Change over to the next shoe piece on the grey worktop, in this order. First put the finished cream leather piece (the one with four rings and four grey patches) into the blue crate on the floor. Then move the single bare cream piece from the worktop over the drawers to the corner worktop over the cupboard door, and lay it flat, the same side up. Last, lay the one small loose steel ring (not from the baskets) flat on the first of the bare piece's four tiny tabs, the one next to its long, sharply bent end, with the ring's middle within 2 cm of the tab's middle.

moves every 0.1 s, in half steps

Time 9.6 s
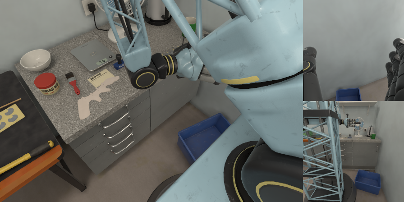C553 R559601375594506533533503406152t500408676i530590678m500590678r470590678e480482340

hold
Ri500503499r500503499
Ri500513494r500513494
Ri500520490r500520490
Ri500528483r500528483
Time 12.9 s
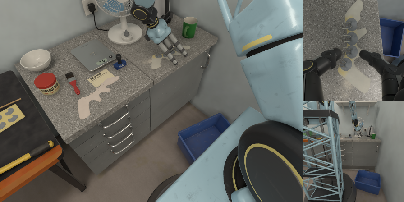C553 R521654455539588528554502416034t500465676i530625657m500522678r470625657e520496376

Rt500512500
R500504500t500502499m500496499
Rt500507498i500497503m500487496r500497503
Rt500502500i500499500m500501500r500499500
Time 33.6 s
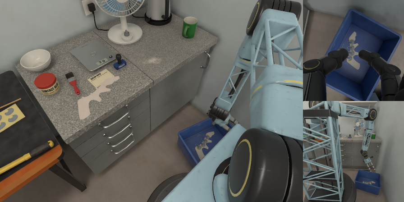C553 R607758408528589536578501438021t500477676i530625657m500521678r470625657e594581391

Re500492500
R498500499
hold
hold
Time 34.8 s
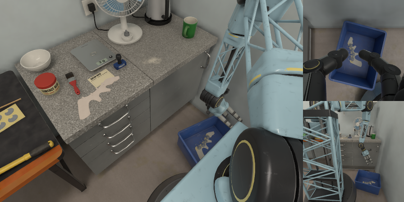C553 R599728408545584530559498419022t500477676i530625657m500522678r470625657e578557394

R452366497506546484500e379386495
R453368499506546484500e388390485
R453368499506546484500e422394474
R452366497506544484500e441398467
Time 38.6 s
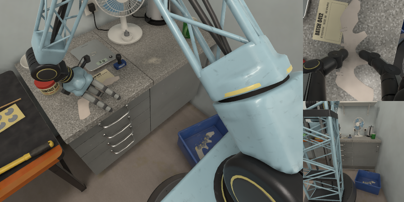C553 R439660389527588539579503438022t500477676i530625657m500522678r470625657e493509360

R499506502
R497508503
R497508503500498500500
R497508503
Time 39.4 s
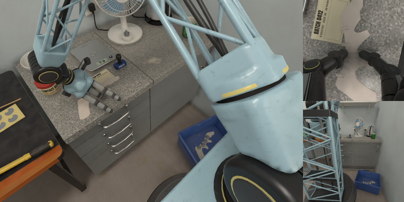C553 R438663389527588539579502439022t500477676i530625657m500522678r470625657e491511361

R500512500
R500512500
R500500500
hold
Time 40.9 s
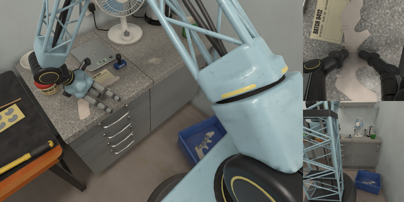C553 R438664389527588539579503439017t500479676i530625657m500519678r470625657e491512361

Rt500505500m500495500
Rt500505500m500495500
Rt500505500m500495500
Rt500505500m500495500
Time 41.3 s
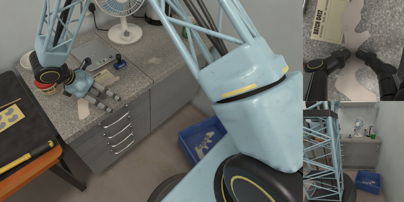C553 R439664390526588538579503439008t500483676i530625657m500514678r470625657e491511361

Rt500502499i500499500m500498499r500499500
Rt500501499i500498502r500498502
Ri500497502r500497502
Ri500496504r500495504
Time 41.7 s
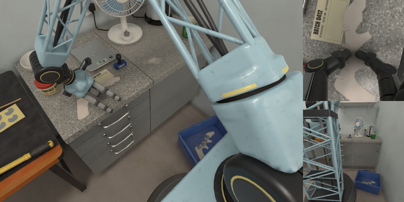C553 R439664390526588538579503439007t500484676i530623658m500513678r470623658e491511361

hold
Ri500497503r500497502
Ri500499500
hold
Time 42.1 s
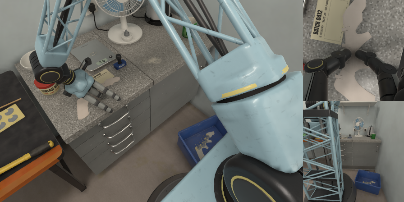C553 R439664390526588538579503439007t500483676i530619662m500513678r470618662e491511361

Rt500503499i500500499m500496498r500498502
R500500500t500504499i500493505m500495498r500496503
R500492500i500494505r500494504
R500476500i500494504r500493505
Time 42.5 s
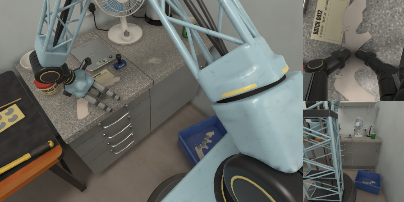C553 R439663390527588538579503439006t500484676i530614665m500513678r470614665e491511361

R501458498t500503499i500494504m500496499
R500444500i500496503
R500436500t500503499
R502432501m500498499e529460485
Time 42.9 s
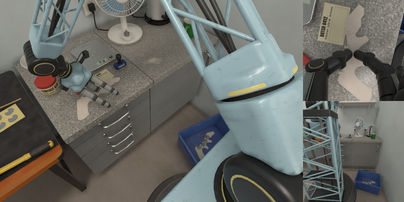C553 R439653390526589538579503439000t500486675i530610668m500510677r470610668e495504358

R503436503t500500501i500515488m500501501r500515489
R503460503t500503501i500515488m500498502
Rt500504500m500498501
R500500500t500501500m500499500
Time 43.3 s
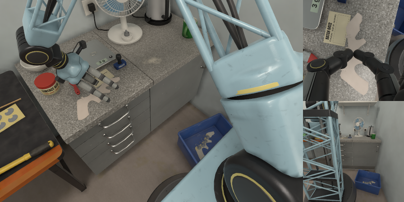C553 R439645390527589538579503439000t500488676i530623658m500509678r470623658e499499356

R500500500t500503499i500500501m500495498r500500499
R500512497t500501499i500499501m500498498
R498530496500502500500t500495500i500500501m500505500r500501499
R498552496500504500500t500489500i500501499m500511500
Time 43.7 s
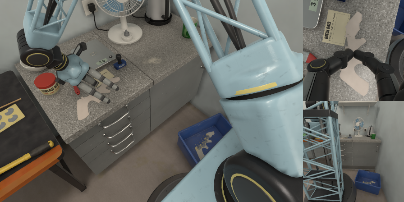C553 R439647389527589538579502439000t500488676i530623658m500510678r470624657e498501357

R497564497502506501500t500489500m500512500
R498562496502506501500t500492500
R498548496
R498528496
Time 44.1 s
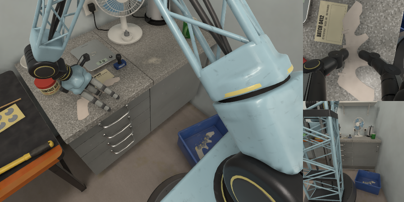C553 R439658389528588538576503436020t500478676i530625657m500521678r470625657e492508359

hold
hold
hold
hold
hold
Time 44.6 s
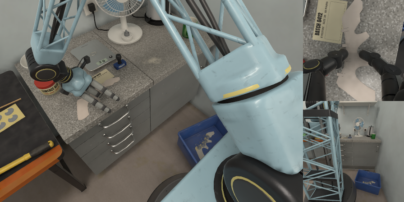C553 R438660389528588538577503436022t500477676i530625657m500522678r470625657e491509360

R500504500e500506506
R500506500e500508506
R500508500e499508504
R500506500e496506502
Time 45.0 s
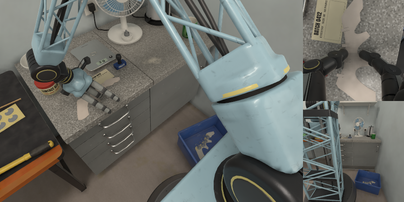C553 R438662389528588538577503436022t500477676i530625657m500522678r470625657e491510360

R500508500e495508503
R500512500
R500512500
R500512500
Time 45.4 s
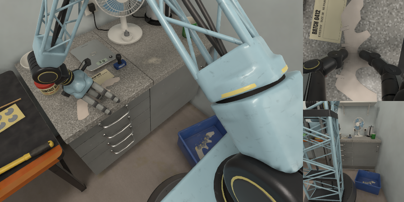C553 R438664389528588538577503436022t500477676i530625657m500522678r470625657e490511361

R500512500
R500500500m500500501
hold
hold
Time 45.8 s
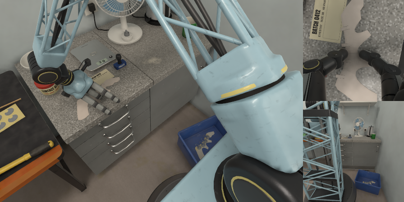C553 R438664389528588538577503436021t500476676i530625657m500521678r470625657e490512361

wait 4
R500502500
hold
Rm500501501
hold
hold
Rt500503500m500497500
Rt500505500m500495500
R500504500
Rt500505500m500495500
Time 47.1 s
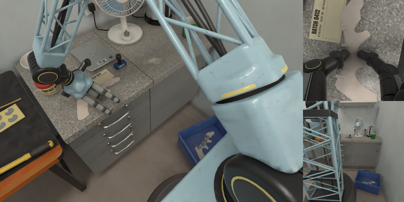C553 R438664389528588538577503436014t500480676i530625657m500518678r470625657e490512361

Rt500505500m500495500
Rt500505500
Rt500505500m500495500
Rt500505500m500495500
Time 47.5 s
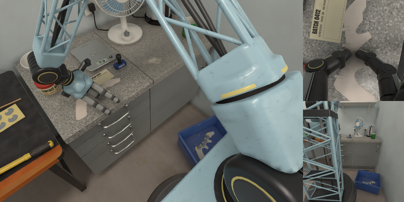C553 R438664389528588538577504436006t500484677i530625657m500513679r470625657e490512361

Rt500502499i500499501m500498499r500499501
Ri500497503r500497503
Ri500495504r500496504
Ri500495504r500497502
hold
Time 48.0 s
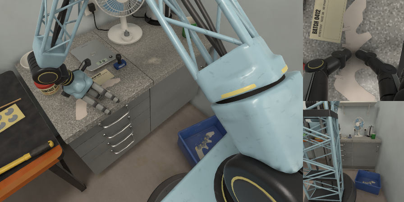C553 R438664389527588538577504436007t500484676i530620661m500514678r470621660e490512361

Ri500498501r500499501
Ri500499501r500498502
Rt500503499i500499501m500496499r500497503
R503502500t500504499i500496503m500494498
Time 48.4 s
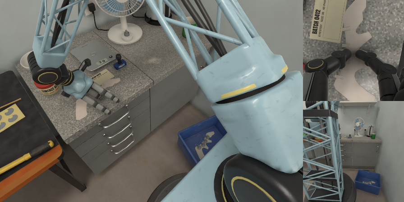C553 R438664389527588538577504436007t500484676i530618662m500514678r470619662e490512361

R503498500i500492506r500497502
R503484500i500492506r500497502
R500468500i500493505m500495498r500498502
R500450500t500503499i500497502m500496499r500496503
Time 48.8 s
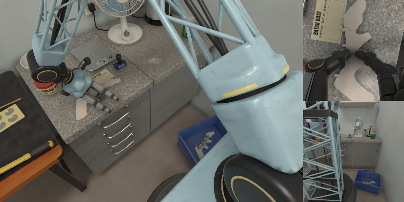C553 R438661389528588538577504436006t500484676i530610668m500514678r470616664e491509360

R500440500
R502434501i500501499r500498501
R502432501m500496498e527460484
R502436501r500499500e526464486
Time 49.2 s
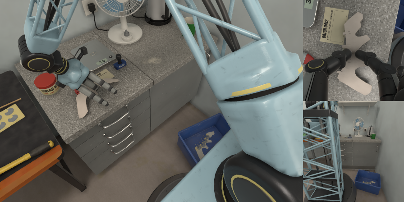C553 R439650389527588538577504436006t500484676i530609669m500513678r470612667e496501356

R504442501r500498501e526468486
R505444504e524468484
R509444505e523468483
R513440509503500497500e526464480
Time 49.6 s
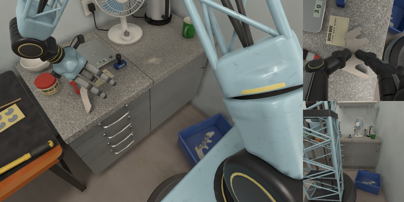C553 R439637389528588538577504436006t500484676i530610668m500513678r470611667e502494353

R525440514505496494500e528462477
R546444527507494492500e538460478
R568452541507492492500e545460479
R590470555508492491500e550466485
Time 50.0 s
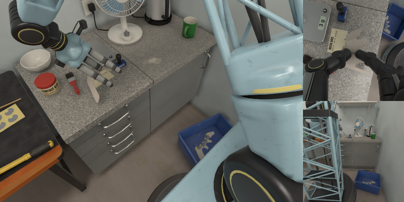C553 R448626394529586542579503439006t500484676i530610668m500513678r470611667e509486349

R603488561509492489500e548472491
R608498565509492489500e545478497
R608500568511492491500e544482499
R605500571509492492500e544486501
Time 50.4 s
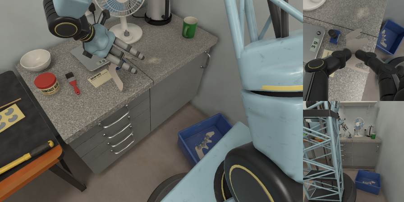C553 R469624407532581549583501444006t500484676i530610668m500513678r470611667e519481348

R604502575507492492500m500495498r500499501e546490506
R596500584501498498500t500504498i500499501r500498502e555494511
R594498590495506506500i500497502m500494498r500497502e565498517
R587498598491510511500m500495498r500497502e570504524
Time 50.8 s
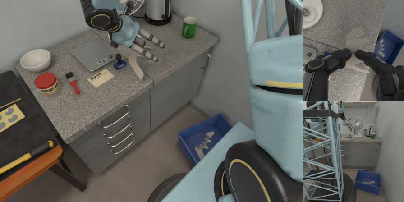C553 R488624424532580550584501445006t500484676i530609669m500513678r470609669e529480350

R583500602491508511500t500503499i500499500m500496499r500499500e567512530
R576506601491508511500i500501499r500501499e563522537
R570514596491508511500i500502499r500502499e559530541
R562522584492508509500i500502499r500502499e551534542
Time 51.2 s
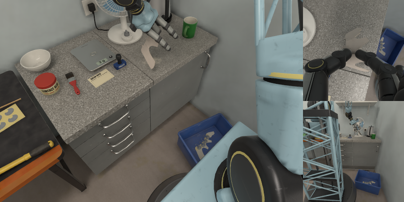C553 R504625443529586542580502440006t500484676i530609669m500514678r470609669e542484357

R556528573493506508500
R548536561
R545544555500500503500
R543550554
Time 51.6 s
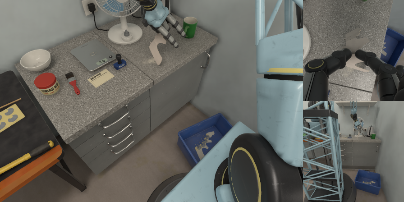C553 R514633456528588538578503437006t500484676i530610668m500514678r470610668e549492365

R537546549
R515544519
R489540488
R476542473m500495498r500499500e481516513
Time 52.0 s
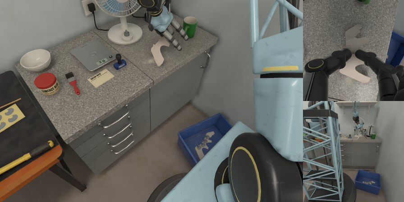C553 R519641462527588538578503438006t500484676i530610668m500514678r470610668e549498371

R482550479m500496498
R494562489r500501500
R498564496
R498560499r500501500
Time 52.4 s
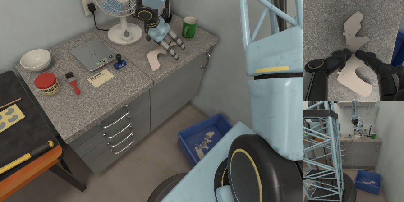C553 R516653459527588539578503438006t500484676i530610668m500513678r470611668e545504375

R501554498r500501499
R498540499r500503498
R498528499r500502498
R500514500
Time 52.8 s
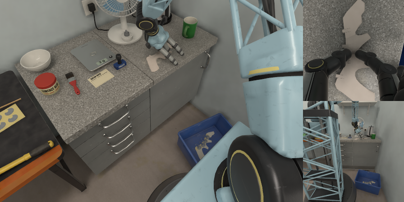C553 R516662459527588539578503438006t500484676i530610668m500513678r470613667e542509378

hold
Ri500501499r500498501
hold
hold
